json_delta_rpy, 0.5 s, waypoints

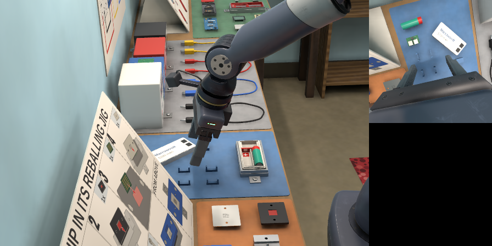R 451 -107 74, 31 -8 -95, 14 -98 13, 77. Camera 349 830 695, 11 -85 -51, -99 -11 -4

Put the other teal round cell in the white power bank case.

{"arm": {"position": {"x": 105.0, "y": 30.6, "z": -17.4}, "rotation": {"roll": 7.6, "pitch": -2.2, "yaw": 2.9}}}
